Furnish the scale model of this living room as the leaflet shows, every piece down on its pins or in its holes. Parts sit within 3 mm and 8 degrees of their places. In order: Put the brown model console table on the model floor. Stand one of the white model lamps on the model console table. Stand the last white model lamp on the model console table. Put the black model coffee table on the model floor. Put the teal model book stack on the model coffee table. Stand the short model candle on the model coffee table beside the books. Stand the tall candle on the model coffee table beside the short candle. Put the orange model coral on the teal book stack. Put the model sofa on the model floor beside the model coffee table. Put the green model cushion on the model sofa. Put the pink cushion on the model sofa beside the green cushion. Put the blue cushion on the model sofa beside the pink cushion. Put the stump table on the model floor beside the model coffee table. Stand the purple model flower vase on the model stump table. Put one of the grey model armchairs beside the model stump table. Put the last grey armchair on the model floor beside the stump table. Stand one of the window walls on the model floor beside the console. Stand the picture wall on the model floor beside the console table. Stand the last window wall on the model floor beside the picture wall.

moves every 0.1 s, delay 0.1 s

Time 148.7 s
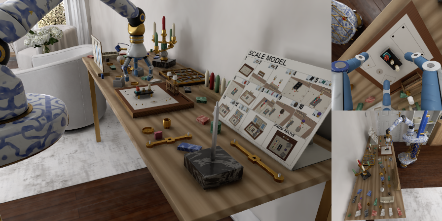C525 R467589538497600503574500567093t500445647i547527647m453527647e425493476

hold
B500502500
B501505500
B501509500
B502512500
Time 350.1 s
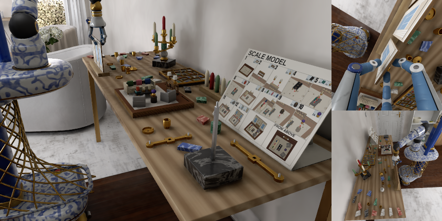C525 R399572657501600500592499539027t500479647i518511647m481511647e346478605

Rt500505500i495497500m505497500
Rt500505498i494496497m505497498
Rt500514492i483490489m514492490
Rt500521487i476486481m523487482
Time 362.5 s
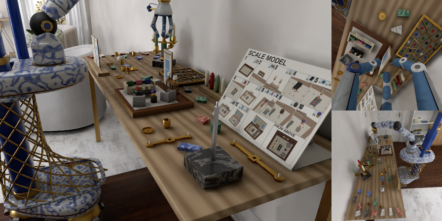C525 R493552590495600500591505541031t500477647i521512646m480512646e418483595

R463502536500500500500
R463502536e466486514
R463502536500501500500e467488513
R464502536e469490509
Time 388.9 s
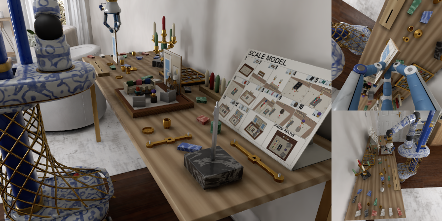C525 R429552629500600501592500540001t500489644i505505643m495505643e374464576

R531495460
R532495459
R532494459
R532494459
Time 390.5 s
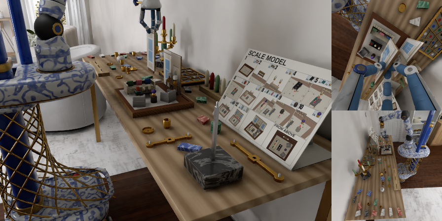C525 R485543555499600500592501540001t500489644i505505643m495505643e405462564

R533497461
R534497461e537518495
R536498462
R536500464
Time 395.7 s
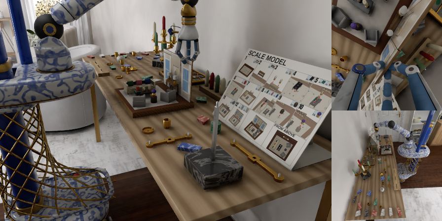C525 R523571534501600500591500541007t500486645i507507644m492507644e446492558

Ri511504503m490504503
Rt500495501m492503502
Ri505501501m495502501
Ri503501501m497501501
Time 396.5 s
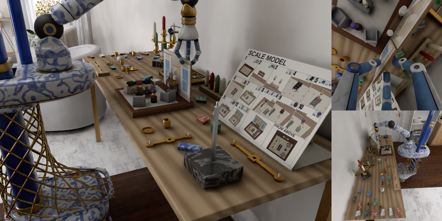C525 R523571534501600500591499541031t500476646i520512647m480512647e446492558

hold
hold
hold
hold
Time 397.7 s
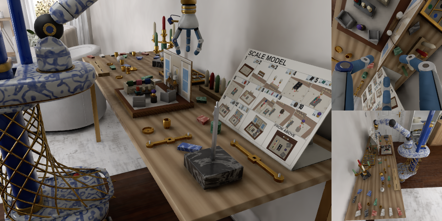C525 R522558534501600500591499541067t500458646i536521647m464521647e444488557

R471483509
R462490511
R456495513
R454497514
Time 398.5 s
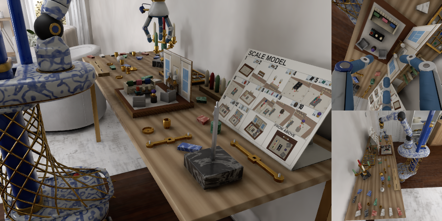C525 R490549545502600500591498541068t500458646i536521647m464521647e412465563

R475499507
R485499505
R493500503
hold
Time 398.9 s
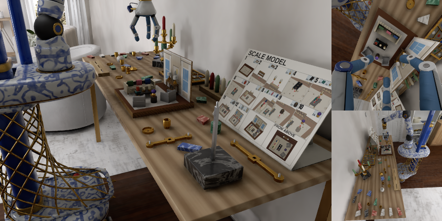C525 R478549549501600500591499541068t500458646i536521647m464521647e401460560

hold
hold
hold
hold
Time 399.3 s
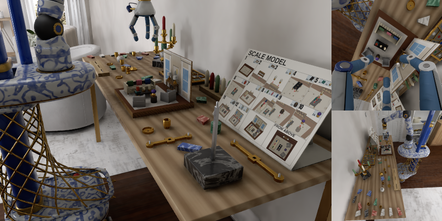C525 R477549549501600500591499541068t500458646i536521647m464521647e401460560

hold
hold
hold
hold
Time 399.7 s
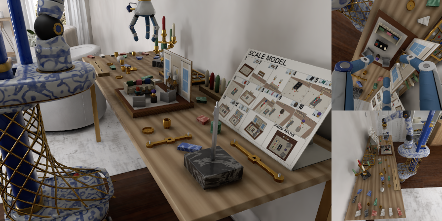C525 R477549549501600500591499541068t500458646i536521647m464521647e401460560

hold
hold
hold
hold
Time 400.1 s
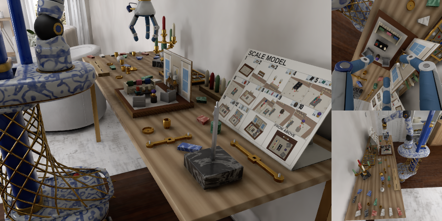C525 R477549549501600500591499541068t500458646i536521647m464521647e401460560

done
